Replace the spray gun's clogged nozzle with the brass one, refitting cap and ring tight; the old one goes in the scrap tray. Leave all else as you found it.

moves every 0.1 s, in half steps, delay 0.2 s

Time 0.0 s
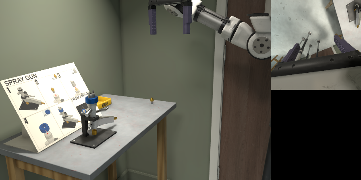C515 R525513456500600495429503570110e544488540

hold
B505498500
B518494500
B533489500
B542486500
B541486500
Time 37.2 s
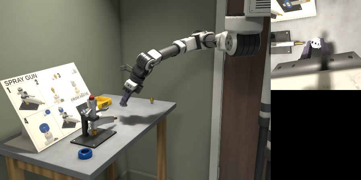C515 R485603563453586519538500593028e585537604

R504542505
R502524499
R500514500500500500524
hold
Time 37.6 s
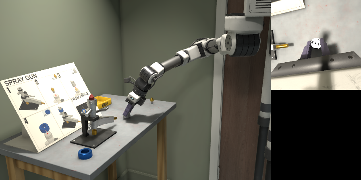C515 R486616566453586521540500591028e586544603

hold
hold
hold
hold
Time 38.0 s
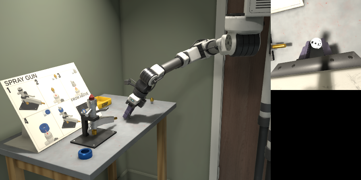C515 R486617566453586521540500591049e586544603

R500500500
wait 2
R506490498
R512478493
R518466491
R522458490
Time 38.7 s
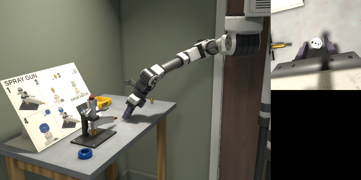C515 R487616566453586521540500591052e587543603

R519446482500498500500
R513436467499494498500
R498430448501488497500e471452502
R482428434499484498494
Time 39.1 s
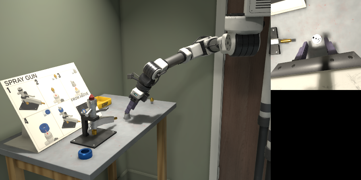C515 R491606563453586520540500592052e589538604

R468430425499482498500
R461432423499480498500
R456438420500478500500
R451442420500478500500
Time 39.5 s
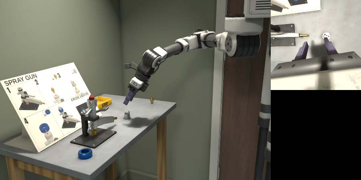C515 R487591549452587514529500596050e577529602

R447446420500478500500
R445448420500478500500
R444452418499478503500
R442454419499480503500
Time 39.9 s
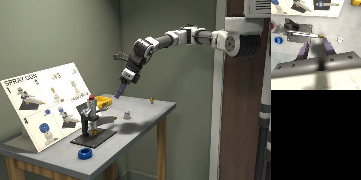C515 R476579532451587507513500599046e561524596

R441460422499484503500
R441468426501486502500
R449486444501490502500
R461504465501494502500
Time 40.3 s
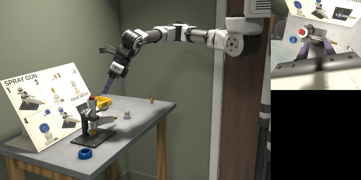C515 R464570516449586500500500600046e546520586

R471520485
R479528495498498501500
R485526499
R491516499
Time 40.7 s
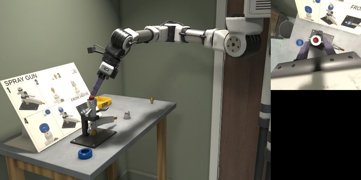C515 R456572509449586499496500600046e540522582

R496506500
R498502501
hold
hold
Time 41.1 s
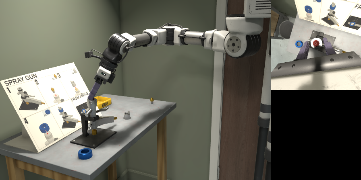C515 R455575509449586498496500600046e540523582

R500500500500500500460
R500500500500500500460
R500500500500500500460
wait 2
R500500500500500500468
hold
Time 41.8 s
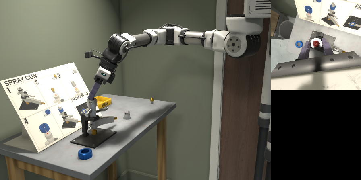C515 R454575509449586498496500600024e540523582

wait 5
R500488500
R500476500
R501462502
R501456504
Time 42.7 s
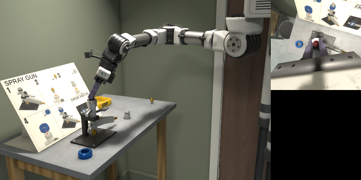C515 R454573509449586498496500600020e540522581

R501462515500502500500
R504474533500504500500
R507492564501506497500
R508504591499510498500
